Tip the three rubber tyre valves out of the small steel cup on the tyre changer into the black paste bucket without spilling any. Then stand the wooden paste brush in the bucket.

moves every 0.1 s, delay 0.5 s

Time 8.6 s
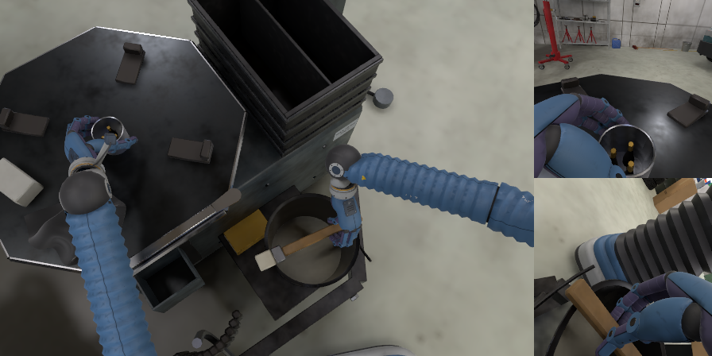C570 R551785320478597490543500410028t515520644i523563643m506563643r490564638e645686288 L416718358531568566590500457080t515506643i523410642m506410642r490410637e459713199

R500494499 L501493499t501459502i498523496m500514497r500506499
R500483499m499487495 L501482499i498523495m500515496
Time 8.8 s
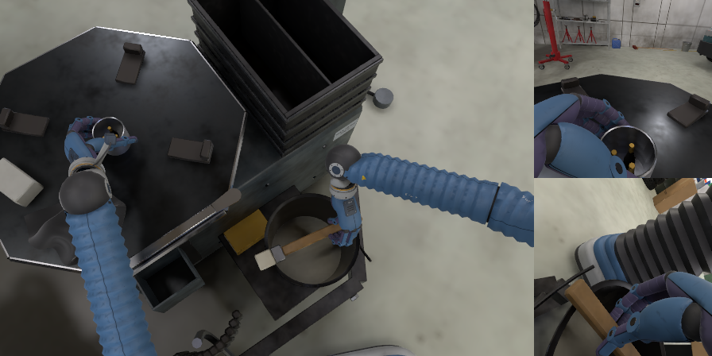C570 R551785320478597490543500410027t515520644i523562643m506562643r490560638e645685288 L416718358531568566590500457078t515508644i523416642m506414643r490416637e459713199

R502469500i498475490 L503468499t501465501i499525495m500517496r500507499
R507458501 L507456497
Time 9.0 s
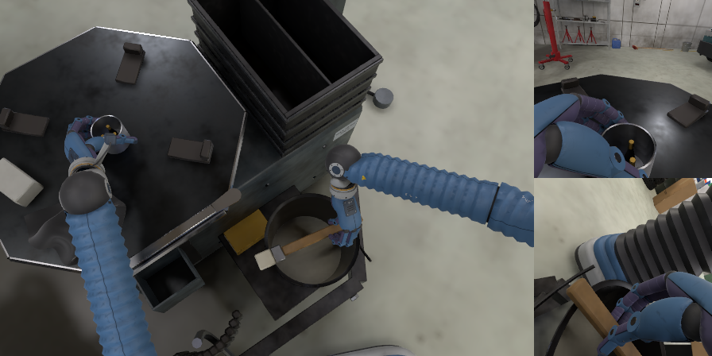C570 R551785320478597490543500410024t515524645i523563642m506563641r489561637e645685288 L416718358531568566590500457081t515509642i523414643m506412643r490415637e459713198

R511456501500500500500 L511455496t501465502
R512465502 L512464496
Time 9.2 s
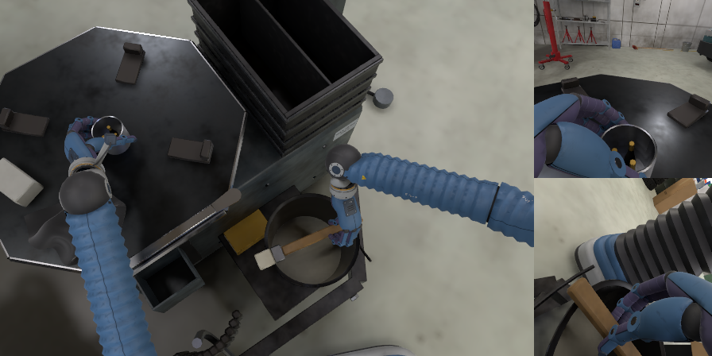C570 R551785320478597490543500410023t514525645i522563642m506563642r489561637e645685288 L416718358531568566590500457072t515503645i523417642m506414642r490416637e459713198

R509478501 L510477496e497496503
R505489501 L505489497e497497501
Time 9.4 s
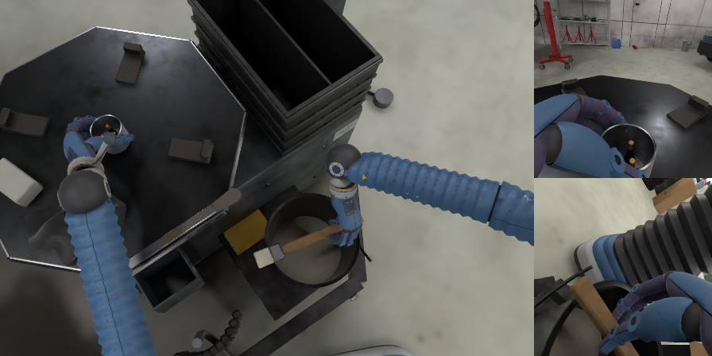C570 R551783319478597490543500410023t514526645i522564642m506564643r489560638e647685289 L416716358531568566590500457071t515501646i523416642m506413643r489416637e459713199

hold
R501499499 L501498500500500499500
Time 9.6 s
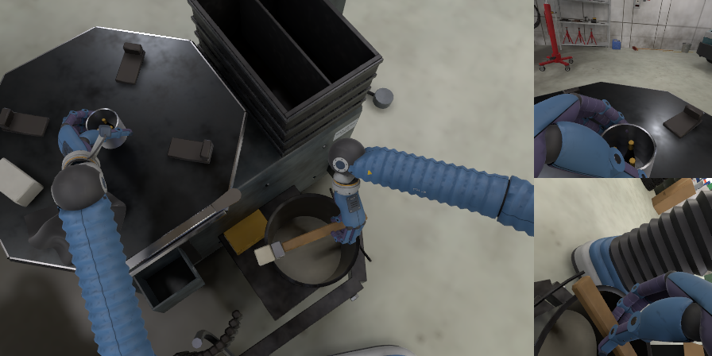C570 R552774320478597490543501410023t514526645i522564642m505564643r489560638e651682291 L417707357531568566590500457073t515502645i523416643m506413643r489416637e458712200

L501497500
R502497500499501499500 L506497498500501501500
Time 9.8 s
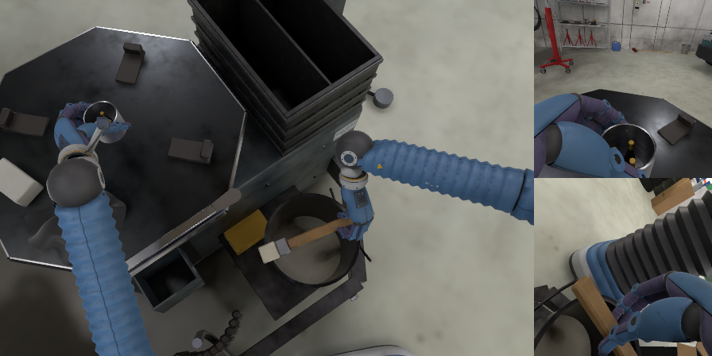C570 R555766320478597490543501410023t514526645i522564642m505563643r489560638e656679293 L420699356531568566590500457071t515501646i523416643m506414643r489416637e457711201

R505493500498503497500 L516497493500504503500
R508489501498507494500 L529497488499507504500
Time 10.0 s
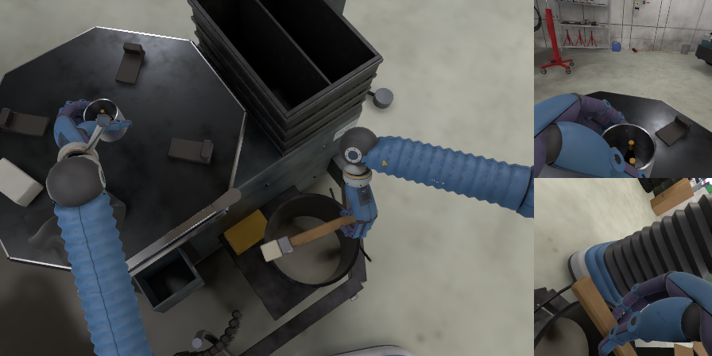C570 R556764321478597490543501410023t514526645i522564642m505563643r489560638e657677293 L421697356531568566590500457070t515500646i523416643m506414643r489416637e457710201

R511485502497510491500 L542497483498510506500
R514482502495512490500 L553497479498512508500
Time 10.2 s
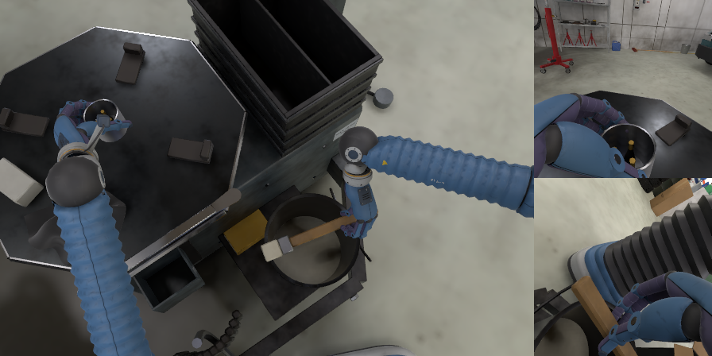C570 R556764320478597490543500410023t514526645i522564642m505563643r489560638e657678293 L421697356531568566590500457070t515500646i523416643m506414643r489416637e457710201

R515481502494513489500 L561497477497514510500e496504478
R515482502494513488500 L565497476497516510500e494502480
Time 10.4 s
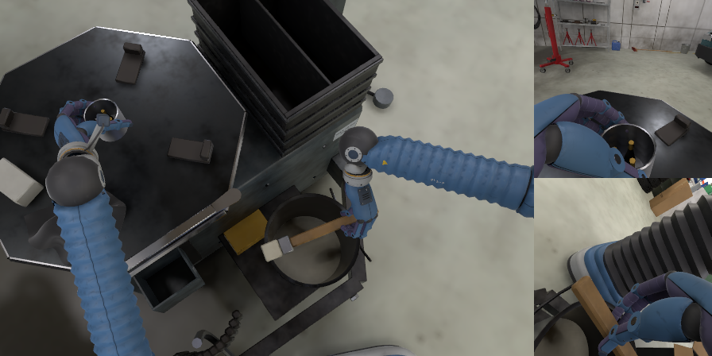C570 R556764320479597489542499409023t514526645i522564642m505564643r489560638e657678293 L422697356532568566590500457070t515500646i523416643m506414643r489416637e457710201

R514481502495513488500t505539494m500486494r500494498e501489507 L566497475497516509500e495501483
R515481503495513488500e503484509 L566498474497516509500
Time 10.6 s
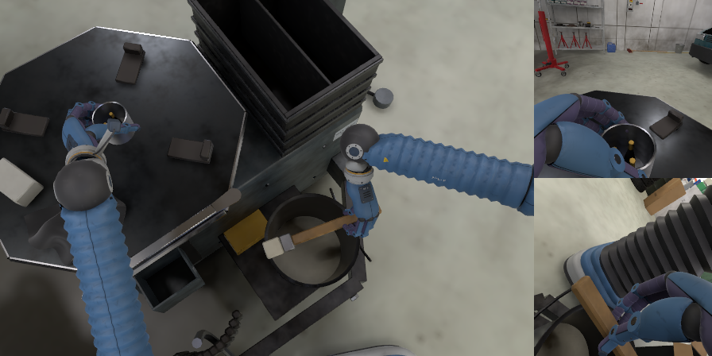C570 R558762321483598489538496408023t514526645i522564642m505563643r489560638e658677294 L427697353533570564588502452070t515500646i523416643m506414643r489416637e457711198

R515481504495513489500e503485508 L566497475497516510500
R515483503494513489500e503485508 L566497475497516510500
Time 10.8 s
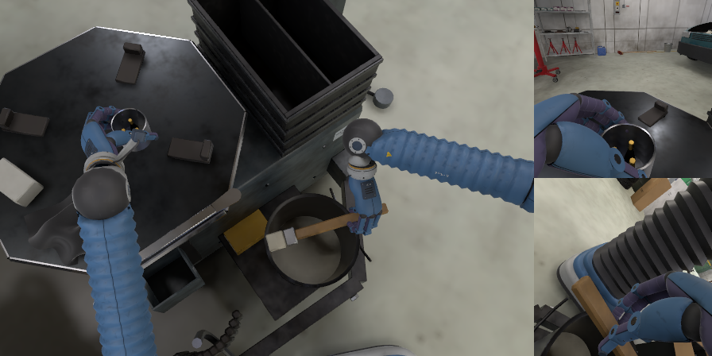C570 R561759321489599487529491405023t514526645i522564642m505563643r489560638e659676294 L439697349534573560583507445070t515500646i523416643m506414643r489416637e457713193

R515482502494513489500e504483508 L567497475497516510500
R515482503495513488500 L567498475496516510500
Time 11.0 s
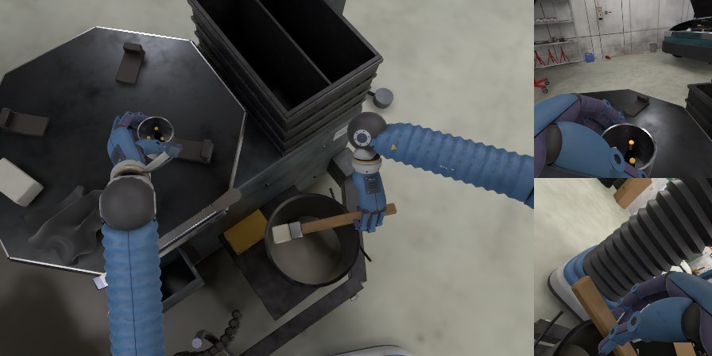C570 R565755322497599483518484403023t514526645i522564642m505563643r489560638e660675295 L453697344534577554576512436070t515500646i523416643m506414643r489416637e456714189

R516482503495513488500 L567498475497516510500
R516482503495513489500 L567501475497517511500
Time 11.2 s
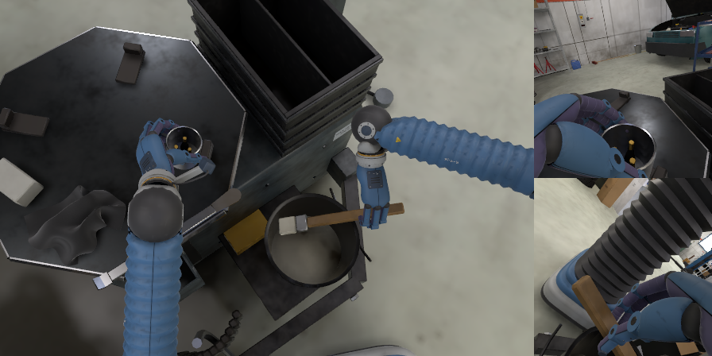C570 R568751322504598480507480402023t515526645i522564643m506563642r489559638e661671297 L467697338534580549567515427070t515500646i523416643m506414643r489416637e455714185

R516481503495513489500t502539493m500487494 L566504475498517513500t500467502
R516482503494513488500 L561509477499515516500
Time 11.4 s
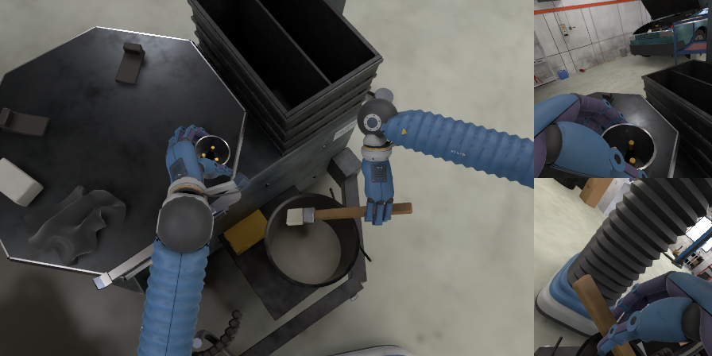C570 R572748323510596475495476403023t516526645i522564643m506563642r489559638e662667299 L481697333533584543557518420070t515500646i523416643m506414643r489416637e455714183

R517483503494513488500 L552516481500514518500
R516483503495513489500 L542521485501512519500e504500510
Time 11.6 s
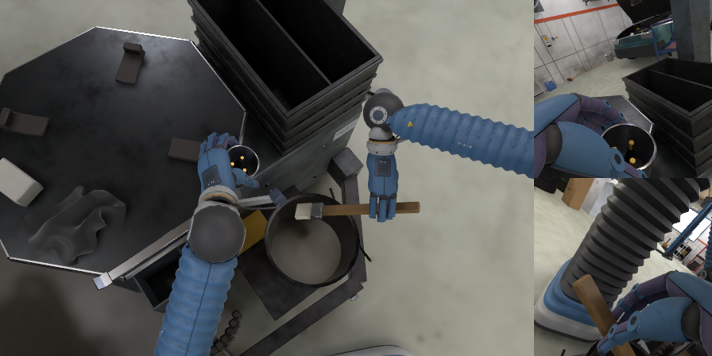C570 R575744323516594471484473405023t516526645i522564643m506563642r489559638e664664300 L495697327531588537546520414070t515500646i523416643m506414643r489416637e455714184

R516482503495513489500 L531525488503510521500
R516483503495513488500 L521529491505508521500
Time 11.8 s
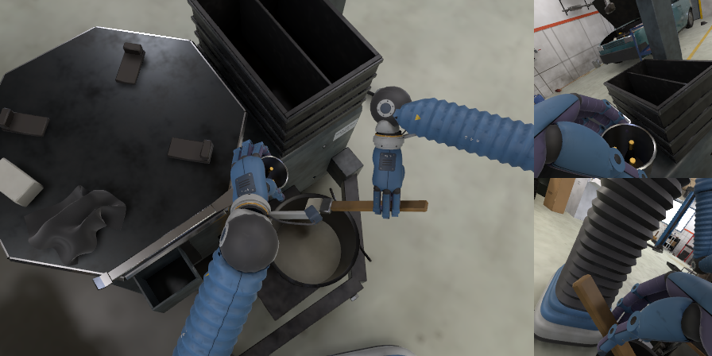C570 R579740324521591465472472408023t516526645i522564643m506563642r489559638e667663300 L509698322527591532533522408070t515500646i523416643m506414643r489416637e456714185

R516483503495513488500 L512533494506507521500
R516482503495513488500 L507536497507506521500
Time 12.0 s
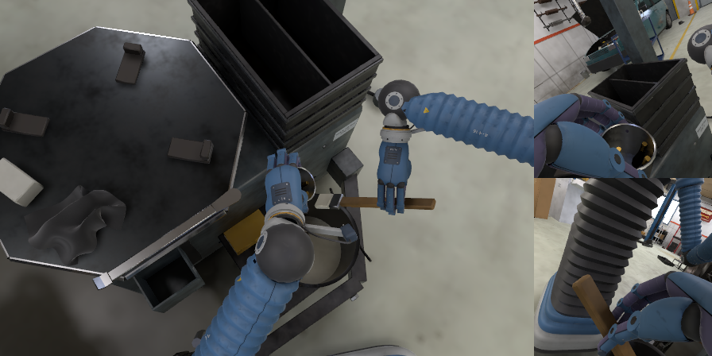C570 R582736324526588459460471413023t515526645i522564643m506563642r489559638e669662301 L522700317520594528520524405069t515499646i523416643m506414643r489416637e458715187

R517482503495513488500 L505537498507506522500e499502493
R516483503495513489500 L505537497507506522500e500502494
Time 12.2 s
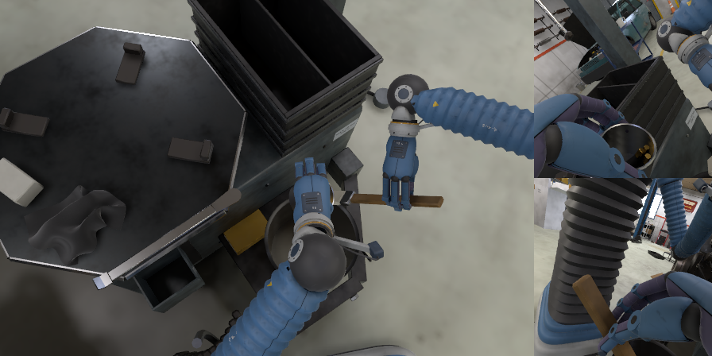C570 R586733325529584453450472418023t515526645i522564643m506563643r489559638e672660301 L531706314508596528508527404069t515499646i523416643m506414643r489416637e459715189

R516484503495512489500 L503537497508505521500e502503493
R514485502495511491500 L503536497508505521500e504504493
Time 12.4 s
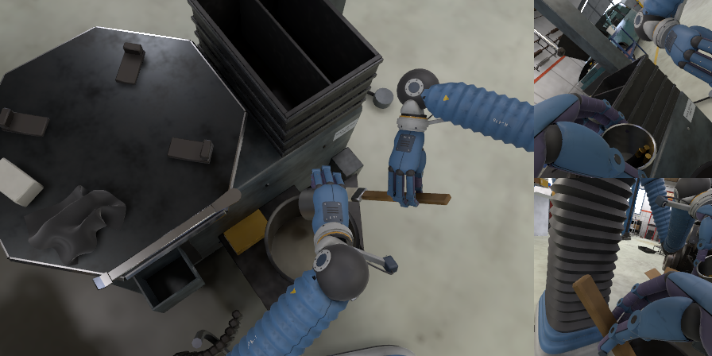C570 R589729325532579447439474425023t515526645i522564643m506563643r489559638e675659301 L535712312494595531497531405069t515500646i523416643m506414643r489416637e459716189

R511489501497508493500 L503535497507505522500e505504495
R506492500498505495500 L504531498508504522500e507504498
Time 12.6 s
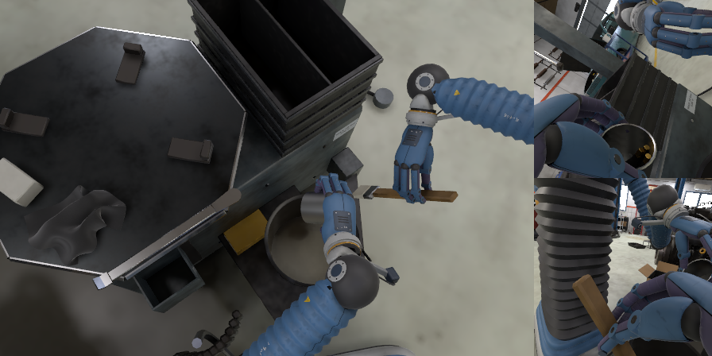C570 R593725326533574441430477432023t515526645i522564643m506563643r489559638e679657300 L536720312481591536488534407069t515500646i523416643m506414643r489416637e460716187

R503495500 L504524498509503521500
L505516497509502521500
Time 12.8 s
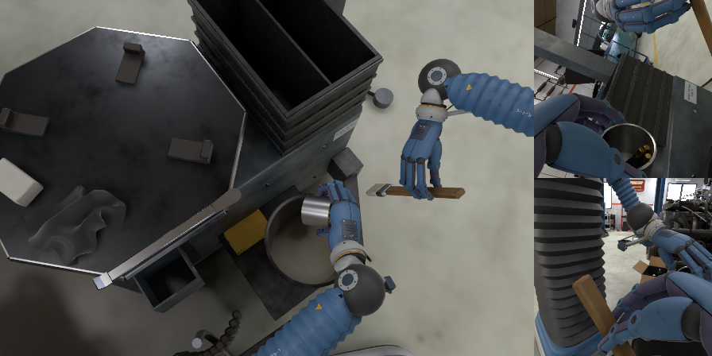C570 R596721326533569435422482440023t515526645i522564643m506563643r489559638e683656300 L536728312467585541478536409069t515500646i523416643m506414643r489416637e460717186

L505510497510501521500
R499498499 L505506497510500521500
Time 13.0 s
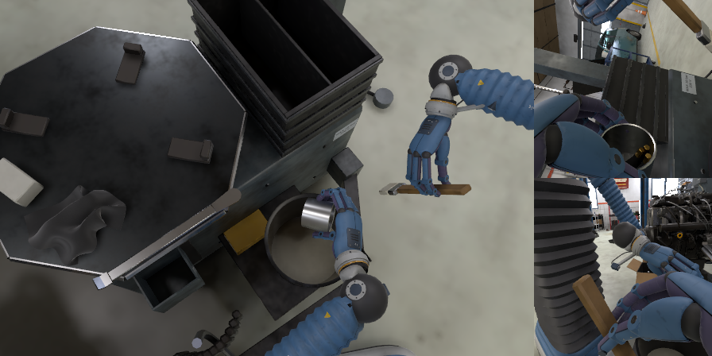C570 R600718327533564430416485448023t515526645i522564643m506563643r489559638e686654299 L536736312456576548469537412069t515500646i523416643m506414643r489416637e460718184

L505505497510500521500e509503507
L504505497511500521500e508502509
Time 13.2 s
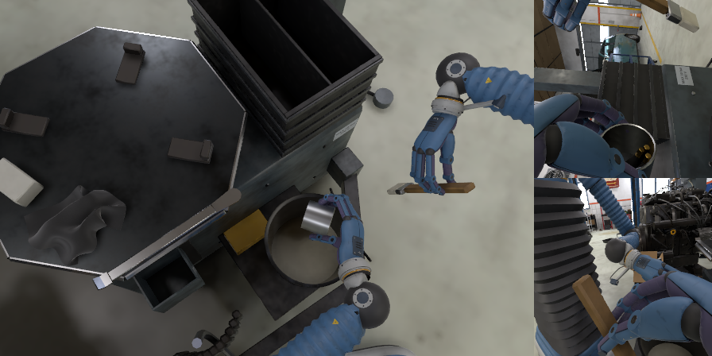C570 R601717327532561428414488451023t515526645i522564643m506563643r489559638e688653299 L536742312446565553460535415069t515500646i523416643m506414643r489416637e462719183

Rt501539494 L503506497511500521500e507502509
L503506497510500521500t499468501i498526494r501507500e508502509
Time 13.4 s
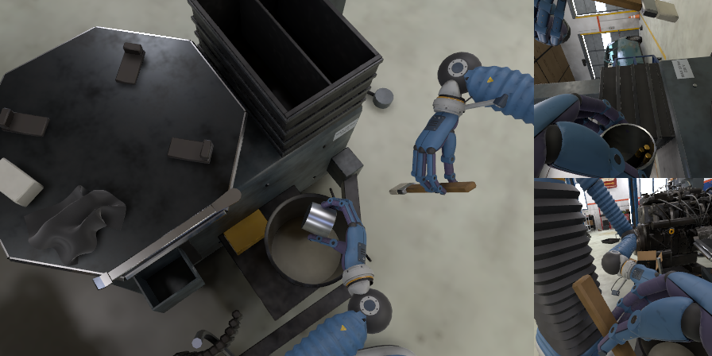C570 R601717327532561428413488452023t515526645i522564643m506563643r489559638e688653299 L537746311437552558453534418069t515500646i523416643m506414643r489416637e464720183

L502505498509500519500e507501509
L502503498507500515500e506500509
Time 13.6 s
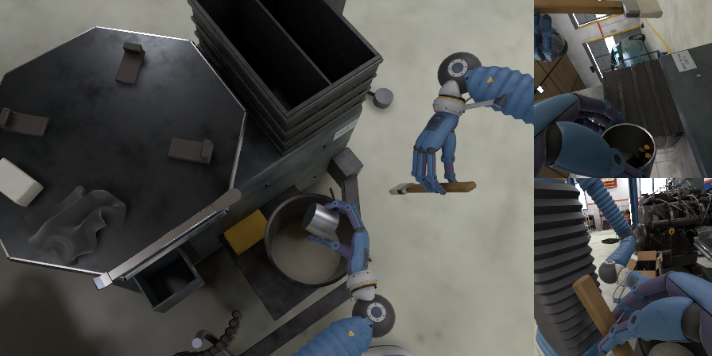C570 R601717327532561428413488452023t515526645i522564643m506563643r489559638e688653299 L538747311430537561448532421069t515500646i523416643m506414643r489416637e466721183

L501502499505499511500
L500501499503500507500
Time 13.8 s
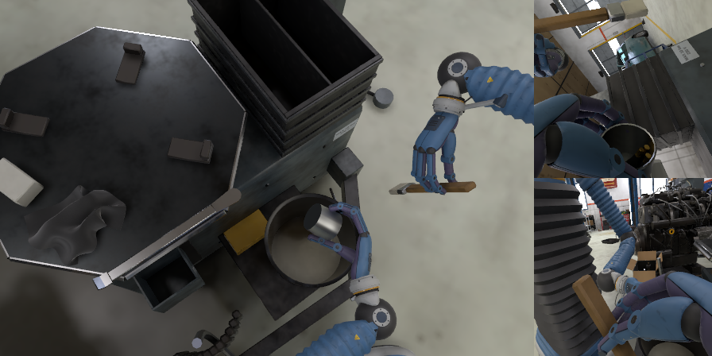C570 R601717327532561428413488452023t515526645i522564643m506563643r489559638e688653299 L538747311426525563444530423069t515500646i523416643m506414643r489416637e468721185

L499500499502500503500
hold
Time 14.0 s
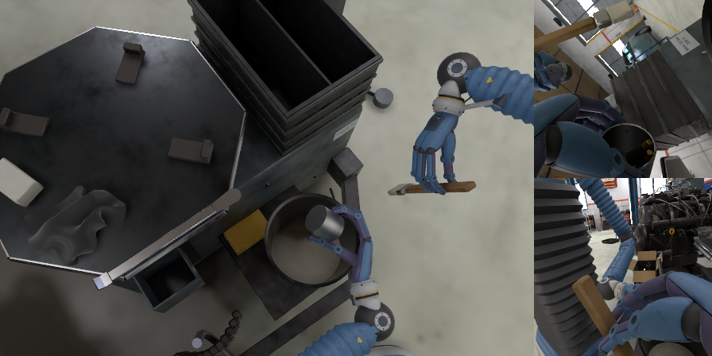C570 R601717327532561428413488452023t514526645i522564643m506563643r489560638e688653299 L539748310424503564438525426070t515500646i523416643m506414643r489416637e469722187

Lt502464503i498525495m500517496
hold
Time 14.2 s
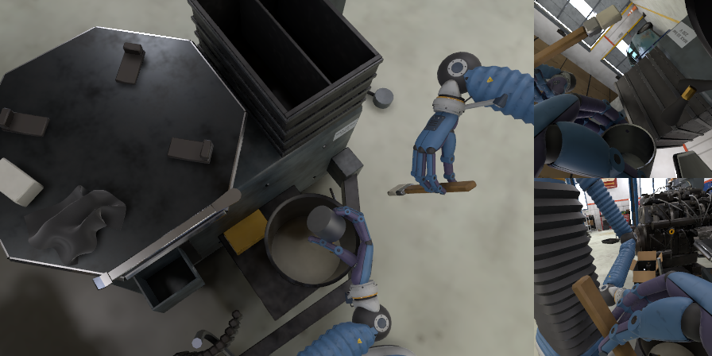C570 R601717327532561428413488452023t514526645i522564643m506563643r489560638e688653299 L539748310424491564435522427072t514502645i523416642m506414643r490416638e470722188

hold
hold
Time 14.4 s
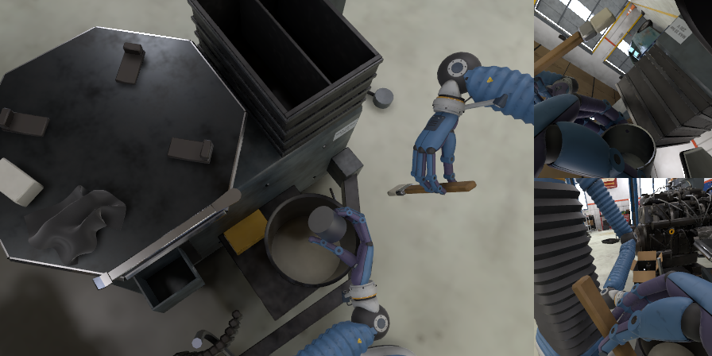C570 R601717327532561428413488452023t514526645i522564643m506563643r489560638e688653299 L540748310425485564434520427073t514503645i523416642m506414643r490416638e470722189

R499498499 L499499500i497526494m500518496
hold
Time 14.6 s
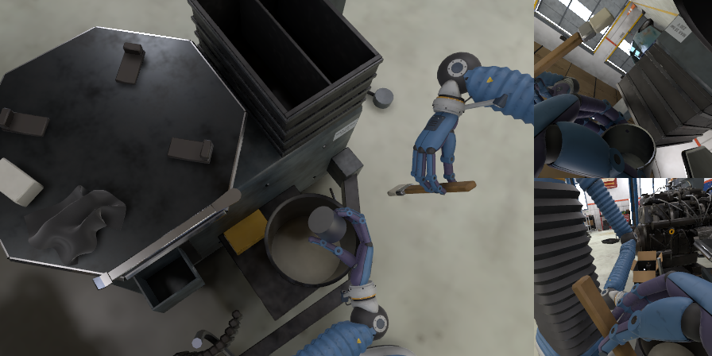C570 R601717327532561428413488452023t514526645i522564643m506563643r489560638e688653299 L540748310425483564434520427073t514503645i523416642m506414643r490416638e470722189

R499498498t503539494r501494498 L499499499
hold
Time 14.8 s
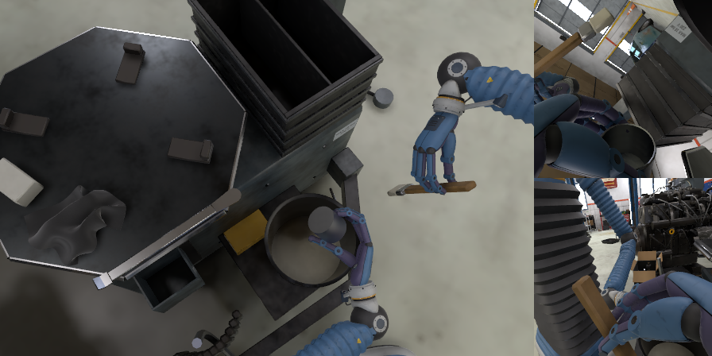C570 R601717327532561428413488452023t514526645i522564643m506563643r489560638e688653299 L540748310425484564434520427070t514500646i523416643m506414643r490416638e470722189

hold
L499495500498500496500
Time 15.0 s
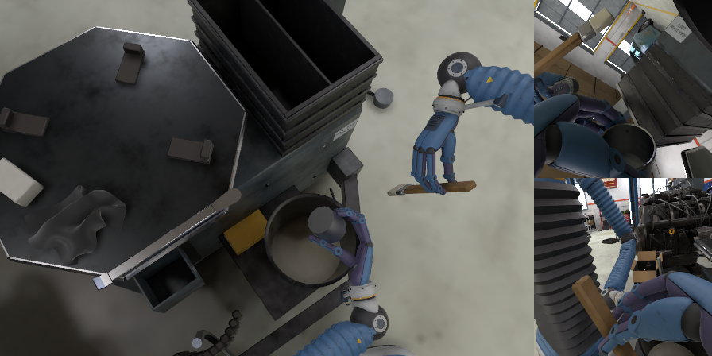C570 R601717327532561428413488452023t514526645i522564643m506563643r489560638e688653299 L540748310425484564434520427069t515499646i523416643m506414643r490416638e470722189

L498492500495500491500
L496488500493500485500
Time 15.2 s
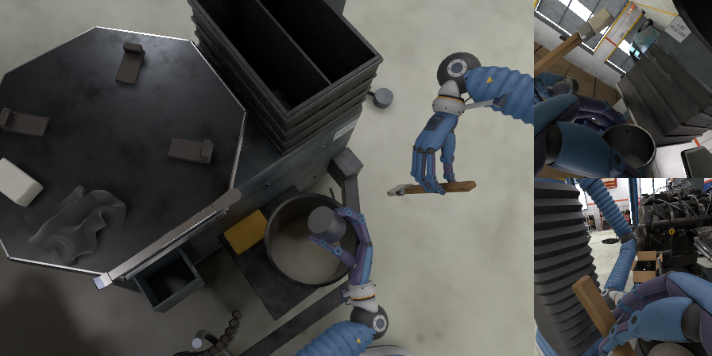C570 R601717327532561428413488452023t514526645i522564643m506563643r489560638e688653299 L539749310425484564434520427069t515499646i522416642m506414643r490416638e470722189

L495485501491500480500
L495482502489500477500
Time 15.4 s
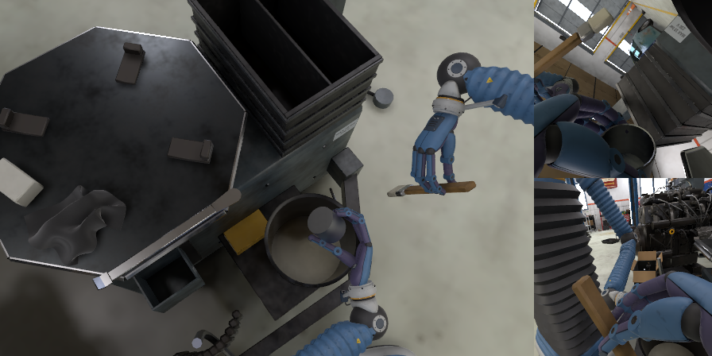C570 R601717327532561428413488452023t514526645i522564643m506564643r489560638e688653299 L539749310425484564434520427069t515499646i522416642m506414643r490416638e470722189

L495481502488500476500e490496495
Rt504539494m499486493 L494479501488500476500e489495498
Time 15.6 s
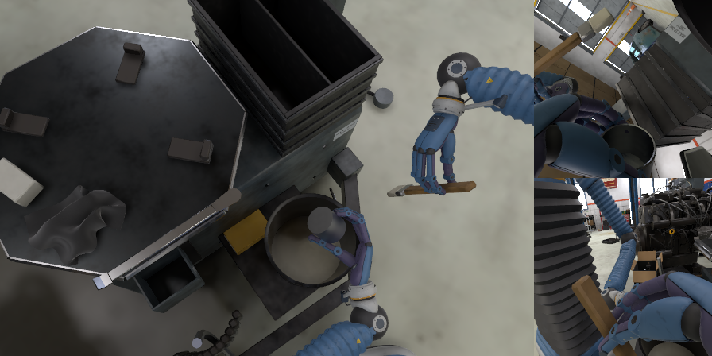C570 R601717327532561428413488452023t514526645i522564643m506564643r489560638e688653299 L539749310424486564435521427069t515499646i522416642m506414643r490416638e470722189

L493475502489499475500t499468501i499526494r501507499e490496499
L495468502490497474500e493497501
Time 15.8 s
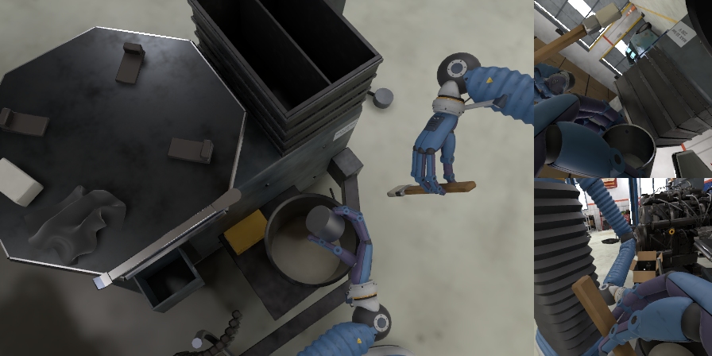C570 R601717327532561428413488452023t514526645i522564643m506564643r489560638e688653299 L538747310423498564437524426069t515499646i522416642m506414643r490416638e469722187

L496461502491496475500
L496456502491496475500
